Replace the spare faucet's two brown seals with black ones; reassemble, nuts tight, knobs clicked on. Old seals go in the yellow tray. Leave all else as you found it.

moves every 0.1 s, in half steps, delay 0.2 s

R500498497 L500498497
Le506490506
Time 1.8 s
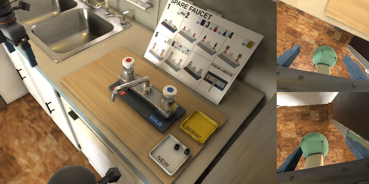C549 R473652271500600500581500441110e454642155 L407615379500600500581500441110e282575387

Le504466516
Le503452520
Le504448521
Le506450520
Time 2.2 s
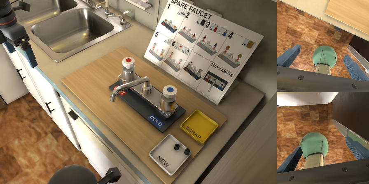C549 R473652271500600500581500441110e454642155 L407615379500600500581500441110e281568390

Le507450518
Le507452516
Le507452516
Le510452516
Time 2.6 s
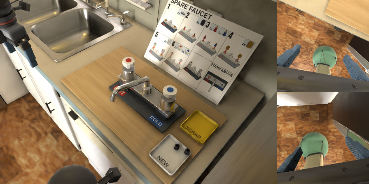C549 R473652271500600500581500441110e454642155 L407615379500600500581500441110e281559393

Le511454514
L500494497e513452513
Le513448513
Le514452511
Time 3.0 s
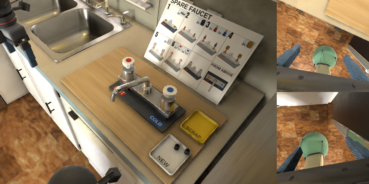C549 R473652271500600500581500441110e454642155 L407615379500600500581500441110e282546397

Le516456510
Le518452510
Le520452508
Le520448508
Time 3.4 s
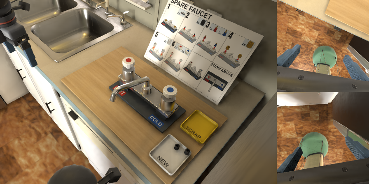C549 R473652271500600500581500441110e454642155 L407615379500600500581500441110e284538398

Le524450507
Le523452506
Le520460506
hold
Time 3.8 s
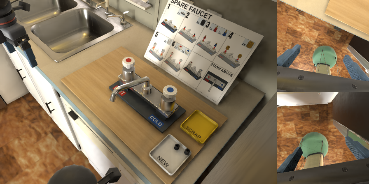C549 R473652271500600500581500441110e454642155 L407615379500600500581500441110e287526400

hold
hold
R499498499
hold
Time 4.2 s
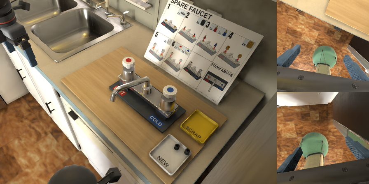C549 R473652271500600500581500441110e454642155 L407614379500600500581500441110e288521400

B501501499
B504504494
B510510485
B517516476
B523522467
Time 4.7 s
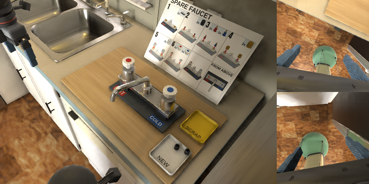C549 R474652271500600500581500441110e453642155 L408614380500600500581500441110e289521402

B528527460
B532531454
B535532451
B537534449
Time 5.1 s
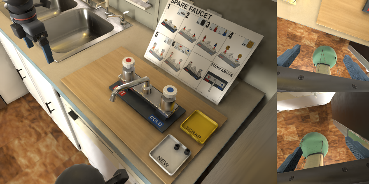C549 R478652273500600500573500432110e443642161 L424615388500600500573500432110e313521426

B536534449
B534531452
B532530455
B528526461
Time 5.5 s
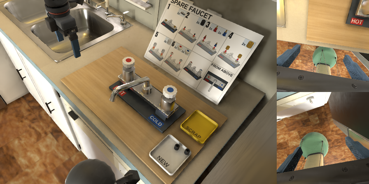C549 R482652274500600500564500423110e433642166 L444615396500600499564500423110e335521445

B521520469
B515515478
B509509488
hold
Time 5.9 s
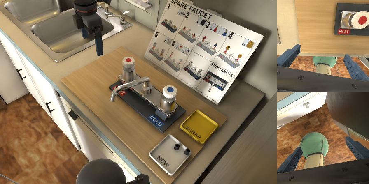C549 R486652274500600500554500416110e425642172 L463615399500600499554500416110e360521461

hold
hold
hold
hold
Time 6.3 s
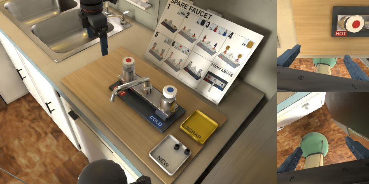C549 R486652274500600500552500415110e423642173 L466614399500600500552500415110e365521464

hold
hold
hold
hold
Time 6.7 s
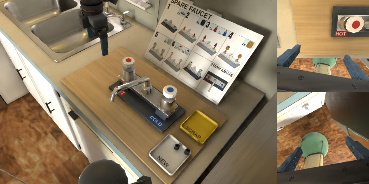C549 R487652274500600500552500415110e424642174 L467615399500600500552500415110e365521464

hold
L510498496500492500500
L527498492500484500460
L558498485500482500460
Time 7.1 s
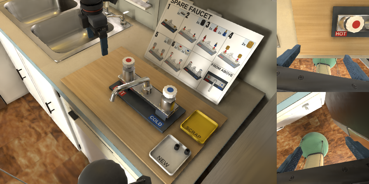C549 R486652274500600500552500415110e424642174 L466614399500600500552500415110e365521464

L586500481500480500460
L599512475502480501500
L591526477503482499500
L561528484501490498500e568522471
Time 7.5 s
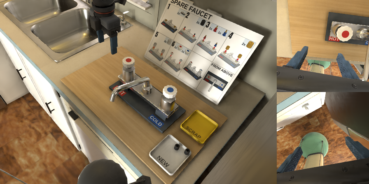C549 R486652274500600500552500415110e424642174 L478615397500600499563500423066e376522461

L529520492e540514482
L508508497
hold
hold
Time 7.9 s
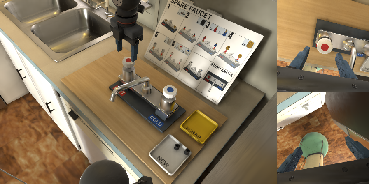C549 R487652274500600500552500415110e423642174 L493621394499600500570501428067e390525455

hold
hold
hold
hold
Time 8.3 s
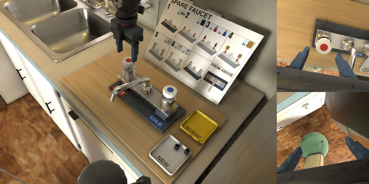C549 R486652274500600500552500415110e423641174 L493621393500600500569500428067e390526455

L496496498
hold
hold
hold
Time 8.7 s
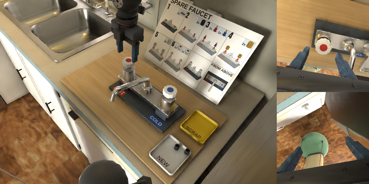C549 R487652274500600500552500415110e423641174 L493621393500600500569500428067e390526455

L503506503
L507516505
L505532504
L501542503
L498540499
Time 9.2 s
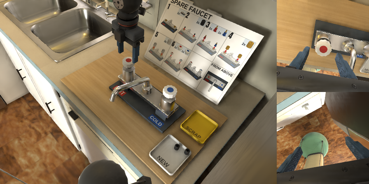C549 R487652274500600500552500415110e423641174 L494623394500600500569500428067e391527455

L496530498
L496516498
L498504499
L498500499
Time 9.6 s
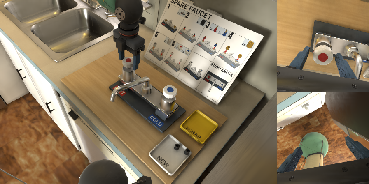C549 R487652274500600500552500415110e423641174 L494632394500600500569500428067e392532454

hold
L499498497500500500468
hold
hold
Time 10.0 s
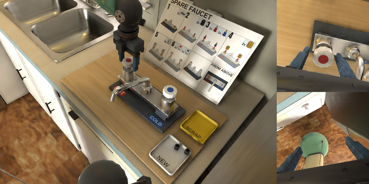C549 R486652274500600500552500415110e423641174 L494633394500600500569500428067e392532454

hold
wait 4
L496496500
hold
hold
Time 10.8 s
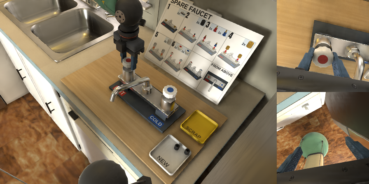C549 R487652274500600500552500415110e423641174 L494633394500600500569500428044e392532454

L496484498
L496470498
L496454498
L495450502e502478501
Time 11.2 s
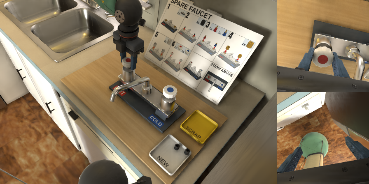C549 R487652274500600500552500415110e423642174 L494632394500600500569500428044e392532454

L481462510e491480505
L463486517
L436518530
L416542541
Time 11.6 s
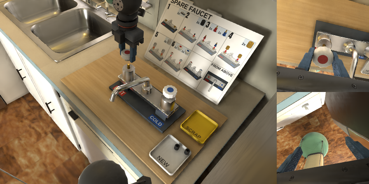C549 R487652274500600500552500415110e423642174 L493623395500600500569500428044e389527456

L410568545
L419586540500498500500
L442596526e472544504
L471590512e500542496
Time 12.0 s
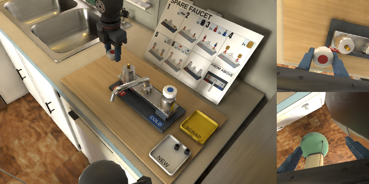C549 R486652274500600500552500415110e423642174 L477632403500600500569500428044e375530461

L490580503e515542491
L496570498e522536489
L499550497e519528490
L499532497
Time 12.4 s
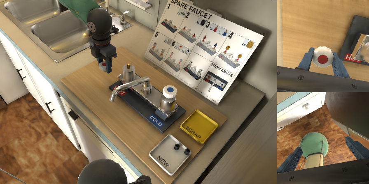C549 R487652274500600500552500415110e424642174 L469655407500600500570500429044e372541461

L499514497
L496508498500500500522
hold
hold
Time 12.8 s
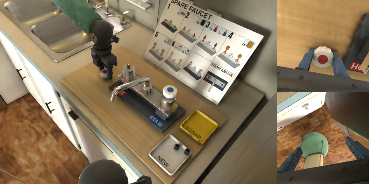C549 R486652274500600500552500415110e424642174 L469661407500600500570500429044e373543460

hold
hold
hold
L499486497
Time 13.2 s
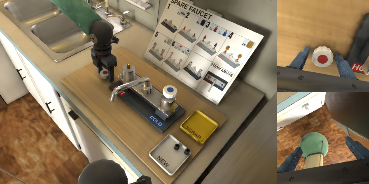C549 R486652274500600500552500415110e424642174 L469662407500600500570500429066e373544460

L499472497
L499444497
L499420497
L507404494
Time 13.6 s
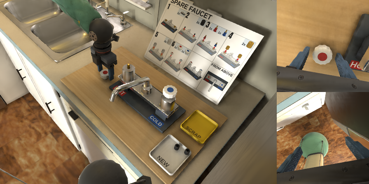C549 R486652274500600500552500415110e424642174 L469656407500600500570500429066e371541461

L516398487500500500504e510456502
L545398473e540458492
L572408460e570466481
L588434454e589480471
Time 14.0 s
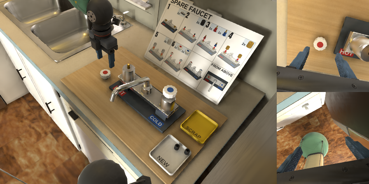C549 R486652274500600500552500415110e424642174 L472638406500600500570500429070e370533462

L587464451e594496465
L565506462e576516468
L545534475e559528472
L518538488
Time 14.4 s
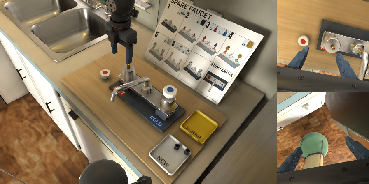C549 R487652274500600500552500415110e424642174 L490627396500600500570500429070e385528457

L502522496501500498500
L496510500
hold
hold
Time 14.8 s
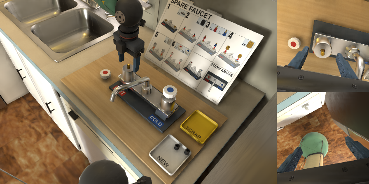C549 R487652274500600500552500415110e424642174 L494634394500600500570500429070e393532454

hold
hold
L500510500
L499524502
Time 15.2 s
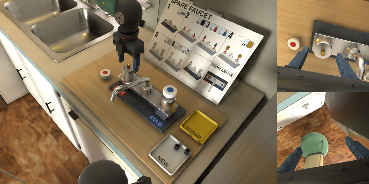C549 R487652274500600500552500415110e424642174 L494634394500600500570500429070e393532454

L497534501
L496538498
L496530498
L497514501
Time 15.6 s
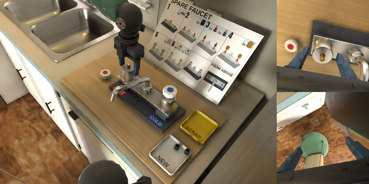C549 R487652274500600500552500415110e424642174 L494641394500600500570500429070e394536453

L498504499
hold
L498498499500500500470
hold
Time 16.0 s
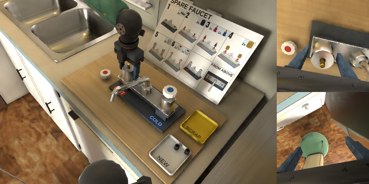C549 R487652274500600500552500415110e424642174 L495644394500600500570500429070e394538452

hold
hold
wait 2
L496486498
L496472498
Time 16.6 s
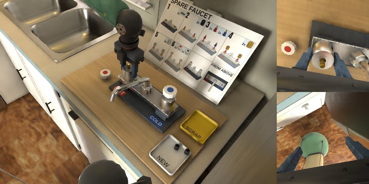C549 R487652274500600500552500415110e424642174 L495644394500600500570500429051e394538452

L498444499
L498420499e498460506
L498416499
L495430496
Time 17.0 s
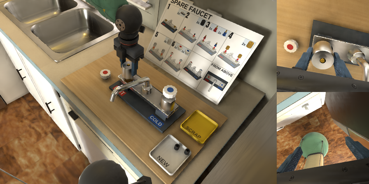C549 R487652274500600500552500415110e424642174 L494638394500600500570500429051e393535453

L486458486
L475482472
L452504453
L433520436
